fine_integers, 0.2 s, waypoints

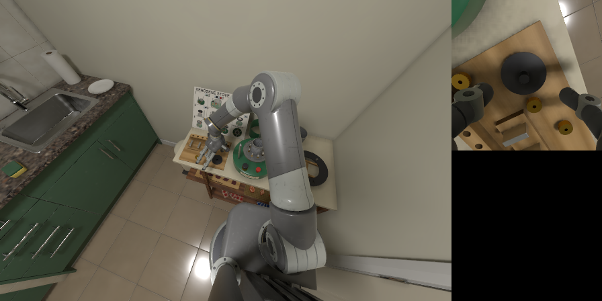R 479 346 887, -4 2 -100, -84 54 5, 78, tips 0 -52 176, 30 125 157, 0 50 178, -30 125 157. Base. Camera 9 173 1709, 52 12 -84, 23 -97 0
47892,34617,88741,14966,-27287,-558,7823,0,-5177,17560,3034,12452,15695,0,4976,17815,-3034,12478,15660,0,0,0

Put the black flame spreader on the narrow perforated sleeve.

47926,34463,87755,15012,-27349,-599,7898,0,-5191,17563,3034,12459,15687,0,5067,17814,-3034,12544,15710,-14,0,4
